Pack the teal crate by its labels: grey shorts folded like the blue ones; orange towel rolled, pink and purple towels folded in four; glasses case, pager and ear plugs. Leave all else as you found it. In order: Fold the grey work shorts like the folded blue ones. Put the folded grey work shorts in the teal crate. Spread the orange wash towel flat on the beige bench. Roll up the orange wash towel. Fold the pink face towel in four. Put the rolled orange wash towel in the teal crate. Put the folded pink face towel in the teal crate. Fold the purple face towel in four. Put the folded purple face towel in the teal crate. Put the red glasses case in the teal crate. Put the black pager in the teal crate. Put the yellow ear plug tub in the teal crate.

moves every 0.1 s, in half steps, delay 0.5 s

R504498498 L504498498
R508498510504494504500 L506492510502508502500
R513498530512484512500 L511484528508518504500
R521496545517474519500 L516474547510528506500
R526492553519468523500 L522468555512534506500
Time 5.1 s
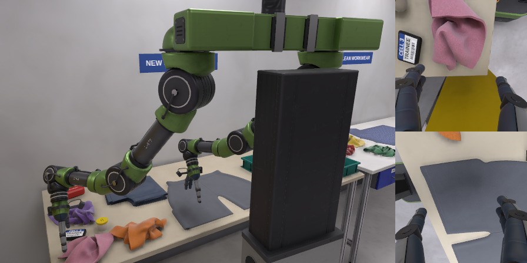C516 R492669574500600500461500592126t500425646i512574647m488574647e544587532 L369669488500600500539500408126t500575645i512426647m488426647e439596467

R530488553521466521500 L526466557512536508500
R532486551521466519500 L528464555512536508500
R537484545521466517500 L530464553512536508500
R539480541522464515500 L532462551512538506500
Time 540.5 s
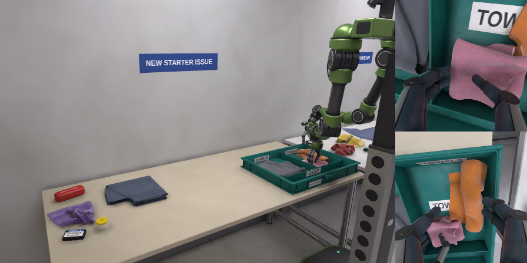C516 R706664768498600505587499550076t500453646i512546646m488546647e760598697 L699685719483598489582520554042t500530646i512471647m488471647e680601634

L475494483489500516500t500504500i500496500m500496500
L475494483489500516500
L478488485492502514500t500503500i500497500m500497500
L482476487t500502500
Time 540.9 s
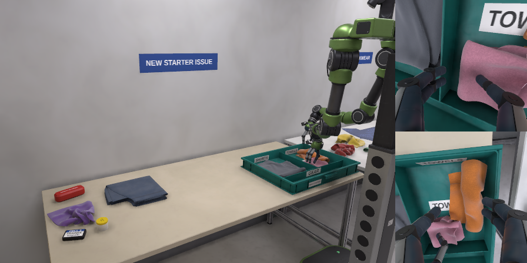C516 R706664768498600505587499550076t500453646i512546646m488546647e760598697 L696684717472594482579534552056t500537646i512464647m488464647e681600637

L486466490t500503500i500497500m500497500
L488460492500500500500
L494460500504500494500t500503500i500497500m500497500
L502460512510500488500
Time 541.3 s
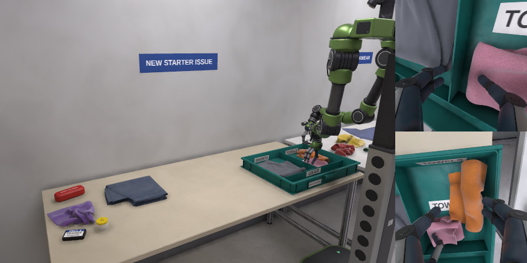C516 R706663768498600505587499550076t500453646i512546646m488546647e760598697 L691683715464590476575543549063t500541646i512460647m488460647e681600638

L509462522515502482500i500498500m500498500
L513462530519502481500
L515464535521502479500t500501500i500498500m500498500
L515464535521502477500
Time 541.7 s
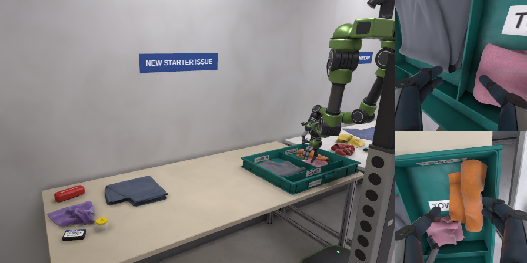C516 R706663768498600505587499550076t500453646i512546646m488546647e760598697 L689677713461588475574547548069t500544646i512457647m488457647e681600636

L517464535521502477500t500502500m500498500
L517464535521502477500i500499500
L515464535521502477500t500502500i500498500
L515464533521502477500m500499500
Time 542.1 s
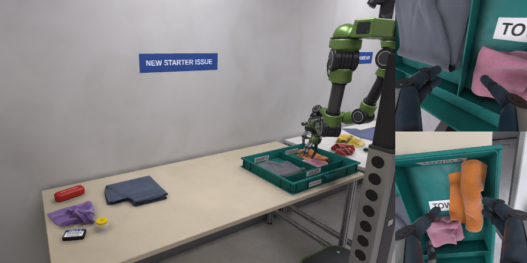C516 R706663768498600505587499550076t500453646i512546646m488546647e760598697 L690672716468593481578537550073t500545646i512456647m488456647e680601634

L513470528519500481500i500499500
hold
L504490508
hold
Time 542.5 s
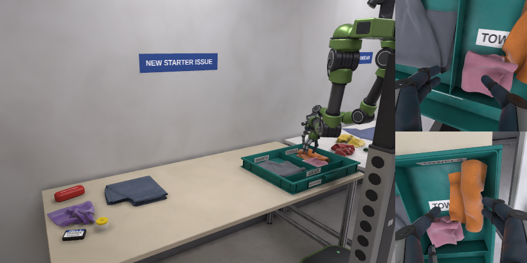C516 R706663768498600505587499550076t500453646i512546646m488546647e760598697 L693666723481598494583519553076t500547646i512454647m488454647e679601632

hold
hold
R504508498506500490500t500495500i500505500m500505500 L490496486508502492500
R508518498513502478500t500496500i500504500m500504500 L479492473517504485500
